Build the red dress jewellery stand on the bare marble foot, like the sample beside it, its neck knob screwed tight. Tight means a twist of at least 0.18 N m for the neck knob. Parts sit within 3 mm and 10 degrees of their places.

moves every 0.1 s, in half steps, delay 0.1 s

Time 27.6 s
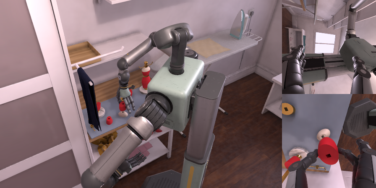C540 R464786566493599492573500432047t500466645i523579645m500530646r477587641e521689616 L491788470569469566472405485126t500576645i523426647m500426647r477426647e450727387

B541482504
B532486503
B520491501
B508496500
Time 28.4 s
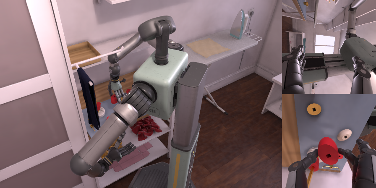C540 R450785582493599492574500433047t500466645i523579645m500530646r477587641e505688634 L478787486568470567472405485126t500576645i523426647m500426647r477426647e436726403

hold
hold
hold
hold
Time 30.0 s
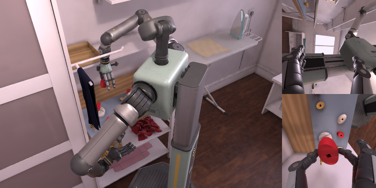C540 R435745578491599495559501419047t500466645i523579645m500530646r477587641e499655624 L477788486568469567472405485126t500576645i523426647m500426647r477426647e436727403

R423488482500506500500
R443508486
R467518493
R488518498501500503500
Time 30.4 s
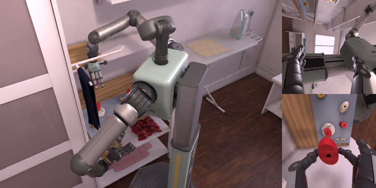C540 R418742574491599495555501416047t500466645i523579645m500530646r477587641e487653614 L477788486568469567472405485126t500576645i523426647m500426647r477426647e436726403

R500512500
R504512500
R503510502
R502506501
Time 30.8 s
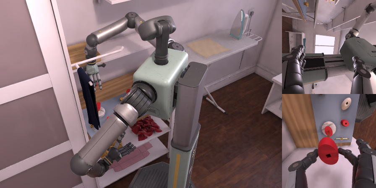C540 R416745574490599495555501416047t500466645i523579645m500530646r477587641e485655613 L477787486568469567472405485126t500576645i523426647m500426647r477426647e436726403

hold
hold
hold
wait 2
R503498502
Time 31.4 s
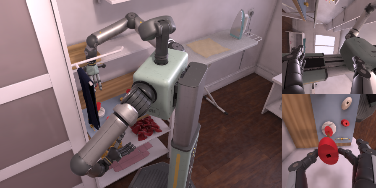C540 R416746574490599495555501416047t500466645i523579645m500530646r477587641e485656613 L477788486568469567472405485126t500576645i523426647m500426647r477426647e436726403

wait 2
R505510503
R504524505499500502500
R504532505496500507500
R502534504492500514500
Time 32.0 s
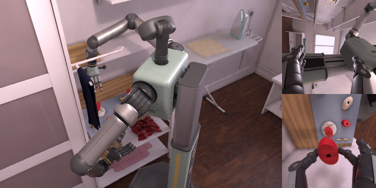C540 R416750574489599495555502416047t500466645i523579645m500530646r477587641e485657614 L477788486568469567472405485126t500576645i523426647m500426647r477426647e436726403

R504536505485500522500
R509536505481500529500
R509534505481498530500
R508534502481498529500
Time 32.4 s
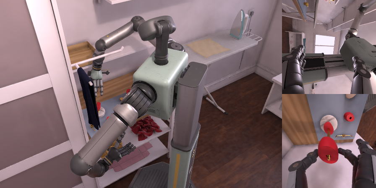C540 R416758575472595484555502416046t500466645i523579645m500531646r477587641e494666625 L477788486568469567472405485126t500576645i523426647m500426647r477426647e436726403

R508544502480500528500e559554545
R507554504482500524500
R505568503491500516500
R505584503
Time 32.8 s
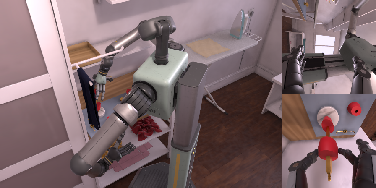C540 R417769575456585473555501416046t500467644i523579645m500530646r477587641e506677634 L477787486568470567472405485126t500576645i523426647m500426647r477426647e436726403

R503584502
R503572502
R504554500e487530490
R505536498e490514494
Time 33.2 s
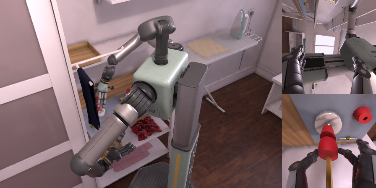C540 R417786575455585472555502416046t500467644i523579645m500530646r477587641e505688634 L477788486568469567472405485126t500576645i523426647m500426647r477426647e436726403

R503518499
hold
hold
hold
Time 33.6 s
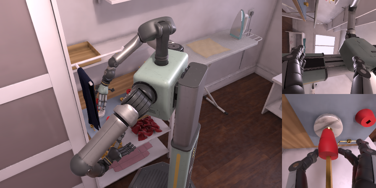C540 R417789575454584473554502416046t500467644i523579645m500531646r477587641e504690633 L477788486568469567472405485126t500576645i523426647m500426647r477426647e436727402

Rt500512497m500482496
Rt500504499m500494499
R503500499t500499500m500501500
hold
Rt500499500
Rm500501500
Rt500497500m500502500
R504498500t500494500i500508496m500506500r500505497
R520496509t500493500i500514492r500508494
R538490522500498500500t500496500i500514492r500511492
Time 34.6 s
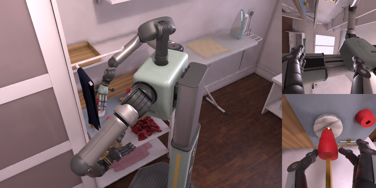C540 R417789575454585472555502416054t500463644i523580644m500535646r477588641e504690633 L477788486568469567472405485126t500576645i523426647m500426647r477426647e436727402

R556486532500492500500t500499500i500513491r500511492
R568486534498482499500i500511492r500508493
R566486526497474501500i500509493
R554486514497468501500r500504496
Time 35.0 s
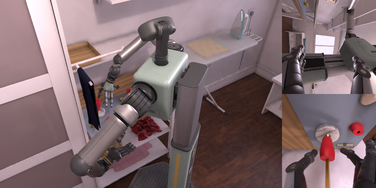C540 R428787581457585469560502420061t500459644i523597634m500538646r477599632e515688638 L477788486568469567472405485126t500576645i523426647m500426647r477426647e436727402

R548488497498464499500m500500501r500504496
R540492479500464500500r500504496e502484501
R528496463500464500500
R513498452498466499500
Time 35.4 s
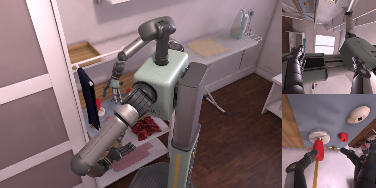C540 R439784580466584458579501438061t500459644i523602630m500539647r477598633e522685641 L477787486568469567472405485126t500576645i523426647m500426647r477426647e436727403

R507506447499466497500
R503510446500466500500r500504496
R503518451500464500500
R501526457498466499500
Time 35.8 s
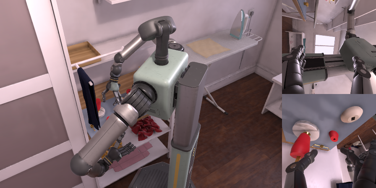C540 R441786569478584450592501461061t500459644i523602630m500539647r477598633e513685637 L477788486568469567472405485126t500576645i523426647m500426647r477426647e436727403

R501540457498468499500r500506494
R499548461500472500500
R499546469500484500500
R500538479500494500500r500504496e471520479
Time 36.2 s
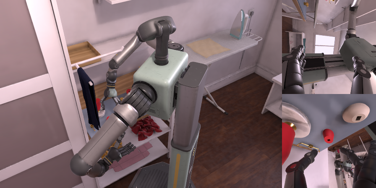C540 R441794560492584446599500485061t500459644i523602630m500539647r477599633e500689631 L477788486568469567472405485126t500576645i523426647m500426647r477426647e436727403

R503522490
hold
hold
hold
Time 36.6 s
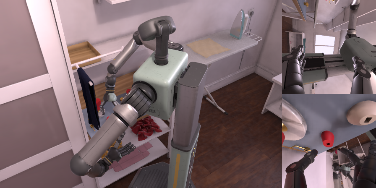C540 R441800557494584446599499487061t500459644i523602630m500539647r477599633e497692628 L477788486568469567472405485126t500576645i523426647m500426647r477426647e436726403

R502512492r500504496
R502528485
R501538487
R500538491
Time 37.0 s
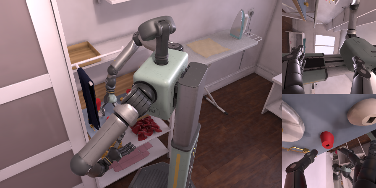C540 R441803555494584446599499487061t500459644i523602630m500539647r477598633e495694627 L477788486568469567472405485126t500576645i523426647m500426647r477426647e436727403

R501530494r500504496
R501520498
R502510501
hold
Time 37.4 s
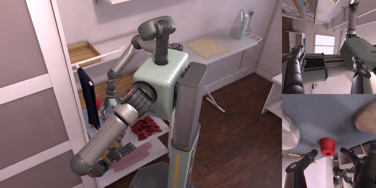C540 R440809554493584446599499487061t500459644i523602630m500539647r477598633e494699625 L477788486568469567472405485126t500576645i523426647m500426647r477426647e436727403

Rr500504496
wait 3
Rr500504496
R500498500
hold
hold
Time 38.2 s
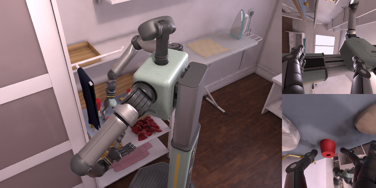C540 R440810554493584446599500487061t500459644i523602630m500539647r477598634e494699625 L477788486568469567472405485126t500576645i523426647m500426647r477426647e436727403

R503500499r500504496
hold
Rt500503501m500496500r500505495
R503500499t500507501m500493500
Rt500510501m500490500
Rt500512500m500489500
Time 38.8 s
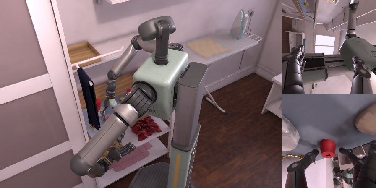C540 R440810554493584446599500487053t500463645i523602630m500534647r477598634e494699625 L477788486568469567472405485126t500576645i523426647m500426647r477426647e436727403

Rt500512500m500488500
Rt500502499m500497499
Rt500507498i500498502m500490497r500503497
Rt500512496i500494505m500481493r500501500
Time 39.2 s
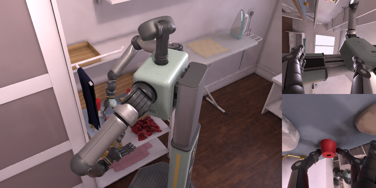C540 R440810554493584446599500487037t500471645i523602630m500526647r477598633e494700625 L477788486568469567472405485126t500576645i523426647m500426647r477426647e436727403

Rt500517495m500475491r500497502
Ri500494505m500477492r500495504
R502490501t500517495i500494505m500477492r500494505
R502476501i500493505r500493505
